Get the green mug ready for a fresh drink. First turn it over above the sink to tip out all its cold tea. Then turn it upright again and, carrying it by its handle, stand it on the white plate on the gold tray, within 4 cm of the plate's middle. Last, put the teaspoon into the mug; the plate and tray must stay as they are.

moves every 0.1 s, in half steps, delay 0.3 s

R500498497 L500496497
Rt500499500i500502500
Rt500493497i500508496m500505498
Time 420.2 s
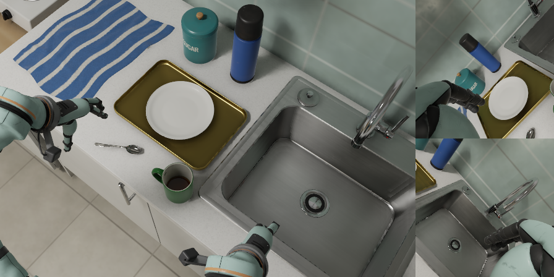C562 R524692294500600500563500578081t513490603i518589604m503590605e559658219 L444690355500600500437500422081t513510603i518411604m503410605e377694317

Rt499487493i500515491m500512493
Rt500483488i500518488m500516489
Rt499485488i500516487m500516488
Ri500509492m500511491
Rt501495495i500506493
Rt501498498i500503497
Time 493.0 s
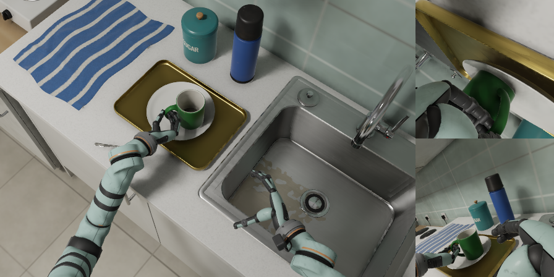C562 R526723330413538532534497594081t513476596i517603596m504603598e589712228 L479752402500511599406466504004t512469604i516453605m504451605e425784317

L484484507i500517492m500514493e499500501
L480488511501500496500e494496506
L477492514e490494507
L479498512501500501500
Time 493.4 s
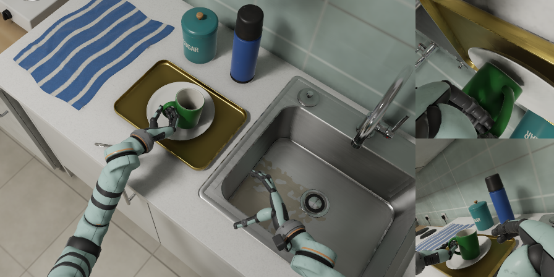C562 R525723330413538532534497594081t513476596i517603596m504603598e589712228 L477748403501509600404473503005t509469604i516454604m504449606e424784317

L483504508500500506500
L487508504499500507500t509470484
L493508501499500507500
L497508500499500507500
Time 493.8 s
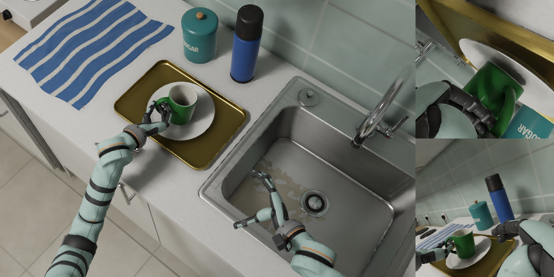C562 R525723330413538532534497594081t513476596i517603596m504603598e589712228 L472749407501509600404472504005t510469604i519454605m504450606e421782318

L500508500499500507500
L499506499497500506500
L500504497499500504500
L500502497499500504500
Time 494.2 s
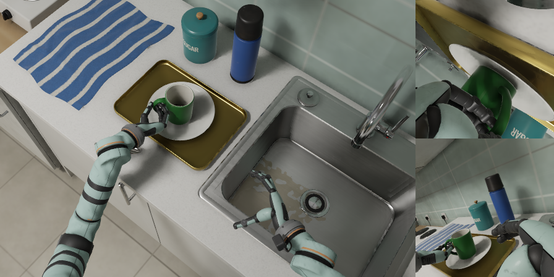C562 R525723330413538532534497594081t513476596i517603596m504603598e589712228 L471751408501510599406468504005t513470604i519454605m503451605e419782319

Lm501510495
hold
hold
L500498497500502500500t502483494i498509496m500505498
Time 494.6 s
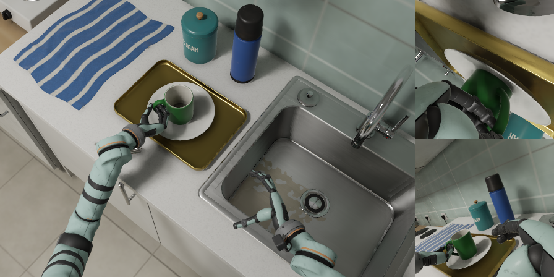C562 R525723330413538532534497594081t513476596i517603596m504603598e589712228 L471753408501511599407464505005t514470605i519453605m503453604e419782319

L500498497500504500500t499500500i500501500m499500500
L497498497500508500500t500501500i500499500m499499500
L494498494500512500500t500501500i501498500m499498500
L494498489500514500500t500501500i501498500m500498500
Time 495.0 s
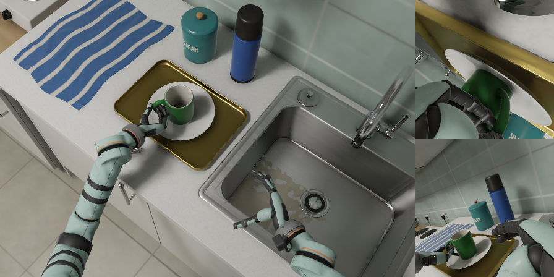C562 R525723330413538532534497594081t513476596i517603596m504603598e589712228 L471753408502511599407464506005t514471605i519453605m504452605e419782319

L495496483500514500500t500502500i500498500m500497500
L496492476500512500500t500504499i499495500m500495500e487502496
L495488469500508500500t500502499i499497499m500498500
L488480465500504500500t499504500i499495500m500496501
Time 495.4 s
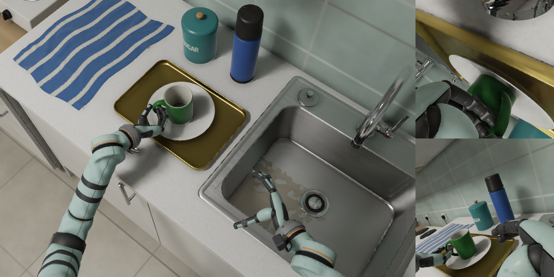C562 R525723330413538532534497594081t513476596i517603596m504603598e589712228 L471753406511511599408464514011t514473605i520450605m504450605e415781319

L479470459t499502500i499497500m500497500
L471458456500498500500t499504500i499495500m500494500
L462452459500494500500t500502500i499498500m500497500e477490503
L461448466500490500500t500505500i500495500m500494500e480486505
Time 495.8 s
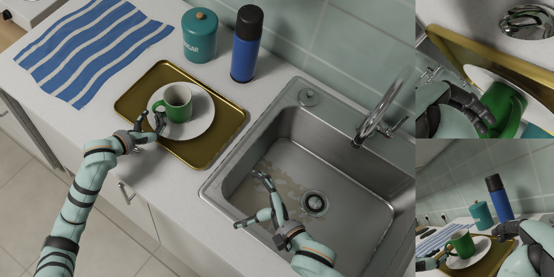C562 R525723330413538532534497594081t513476596i517603596m504603598e589712228 L469750399516512598408464519018t513477604i519446605m504446605e410781317

L462450473500490500500m500496500e479480510
L476468484i500496500e487486510
L493488493
hold
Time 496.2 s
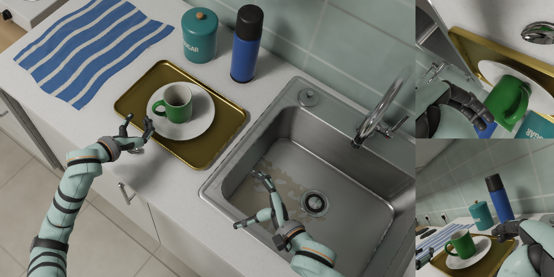C562 R525723330413538532534497594081t513476596i517603596m504603598e589712228 L461740391510512599408464514027t513480604i518441605m503441605e404779317

hold
hold
Lt500503500i500496501m500504498
Lt500512502i498487502m500514490
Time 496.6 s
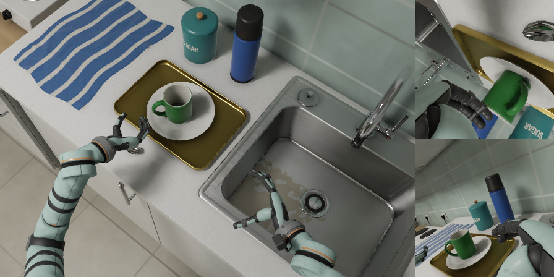C562 R525723330413538532534497594081t513476596i517603596m504603598e589712228 L459738390509512599407464513032t513482604i518438605m503438605e402777318

Lt500521500i497478500m501524473
Lt500524499i495477498m502520465
Lt500518497m502511469
Lm501503482
hold
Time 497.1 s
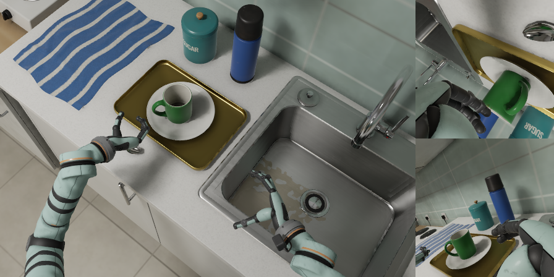C562 R525723330413538532534497594081t513476596i517603596m504603598e589712228 L459738390509512599407464513041t513492606i516426607m504452595e402777318

Li500499500m500500497
hold
hold
L500498492490494493500t500493501i500503501
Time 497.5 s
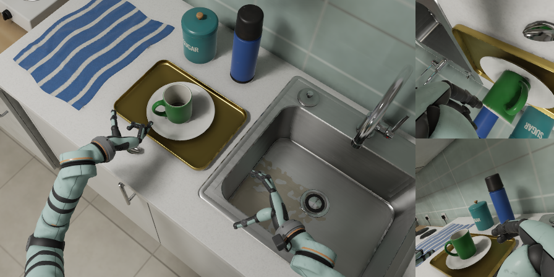C562 R525723330413538532534497594081t513476596i517603596m504603598e589712228 L459738390509512599407464513060t513510603i513411604m505464564e402777318

L502502484478488486500t500489498i500508501
L503504483472486483500t500486493i500511497
L503504483472486483500t500486487i500512492e514496509
L500504483473486484500t500489489i500512487e513496507
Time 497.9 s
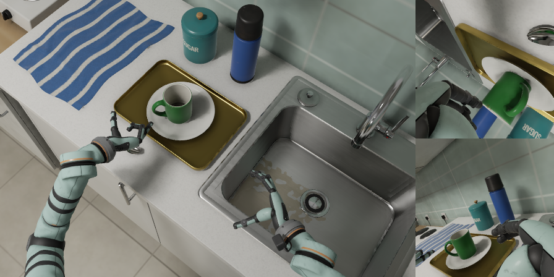C562 R525723330413538532534497594081t513476596i517603596m504603598e589712228 L458738389506517598406469512057t513507604i513412604m505463563e402777319

L500504483473486484500t501489492i500510489e508494509
L502504484473486484500t502489497i501510494e506492511
L502504484472484486500t501492499i501510498e504488513
L500504486472484486500t500494500i501510500e503486514
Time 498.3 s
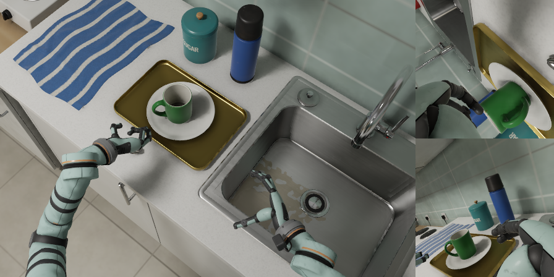C562 R525723330413538532534497594081t513476596i517603596m504603598e589712228 L459741385499539592401485505030t513489592i513431593m505463563e404776321

L499502484473484487500t500497500i500505500e501486513
L499502484473484487500t500499500i500504500
L499502487473484487500i500502500
L497504489472484488500t500499500
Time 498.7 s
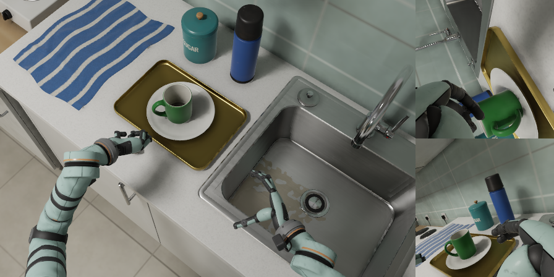C562 R525723330413538532534497594081t513476596i517603596m504603598e589712228 L459743383494556582400495496017t514481591i514441592m505463563e404774323

L497502489472482488500
L497500489472482488500t501496498i501505498m500500499
L496500490473482490500t501499500i500501500m499500500e496480513
L494500491473480490500t501497499i501503499m500500499
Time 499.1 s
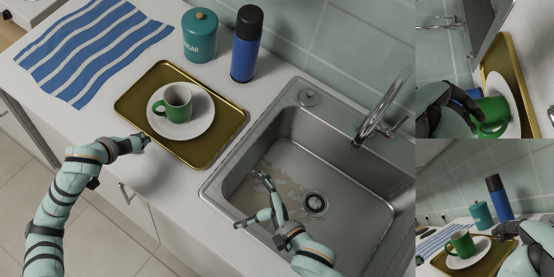C562 R525723330413538532534497594081t513476596i517603596m504603598e589712228 L458745380490573568402503483014t514480591i514443592m505463563e402770325

L494500491473478490500t500500501i500498501m500500501
L493498493476478490500
L490498496477478491500t500501500
L489496497476476493500
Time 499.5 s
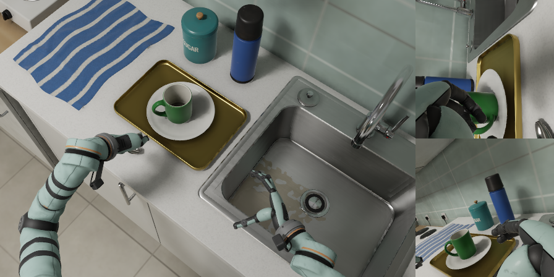C562 R525723330413538532534497594081t513476596i517603596m504603598e589712228 L457747378488586549406506467010t515477590i515446591m505463562e400765328

L489494497476476493500e489472511
L489494500479474493500
L486492503482472493500
L482488504483472494500
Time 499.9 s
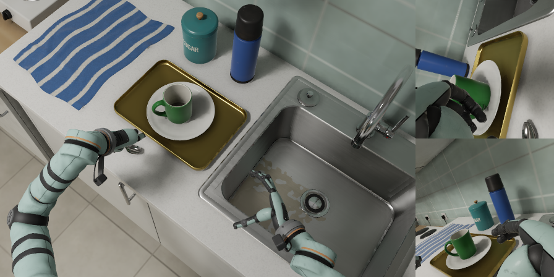C562 R525723330413538532534497594081t513476596i517603596m504603598e589712228 L455747377487595530414504449011t514478590i515444592m505463563e395758330

L480488505483470494500
L480486508486470494500e490472504
L477484511492468494500e491476503
L477482514494466494500e487472501
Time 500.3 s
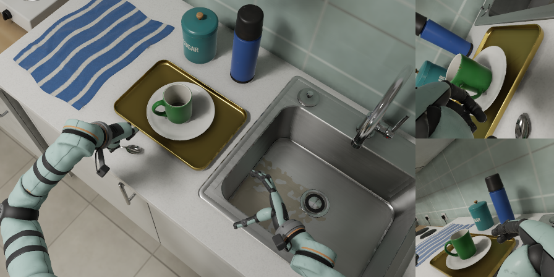C562 R525723330413538532534497594081t513476596i517603596m504603598e589712228 L451746378487598512427499432012t514478590i515444592m505463563e391751331

L474482514494468494500e490476501
L473480515496468493500
L472480517499466493500
L470484518500466492500
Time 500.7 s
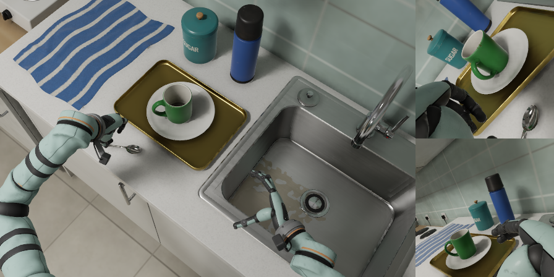C562 R525723330413538532534497594081t513476596i517603596m504603598e589712228 L446743381490599502446496416012t514478590i515444592m505463563e388744331

L472492517502468490500
L479518512504476493500
L487542507503486497500e504548490
L494546503501494499500
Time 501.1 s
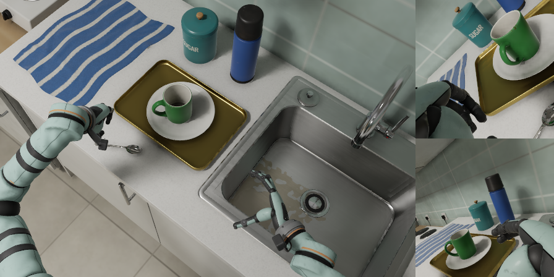C562 R525723330413538532534497594081t513476596i517603596m504603598e589712228 L440740385497600499469498405012t514478590i515444592m505463563e384739330

L499542499501498499500
L500534497
L499526496
L500514494
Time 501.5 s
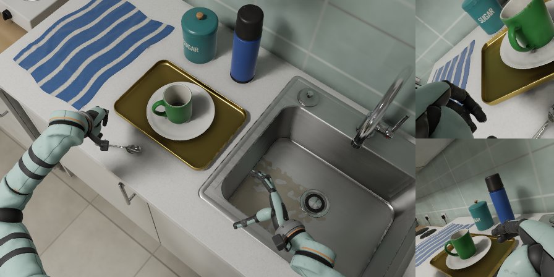C562 R525723330413538532534497594081t513476596i517603596m504603598e589712228 L438749387500600500479500402012t514478590i515444592m505463563e384747328

L501502496
hold
hold
L500516497
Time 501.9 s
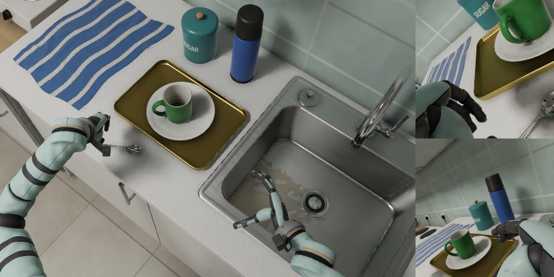C562 R525723330413538532534497594081t513476596i517603596m504603598e589712228 L438755387500600500479500402012t514478590i515444592m505463563e384752326

L500534497e510534490
L500542497e513540487
L500542497e509536486
L500538497e507530487
L500532497e509526489
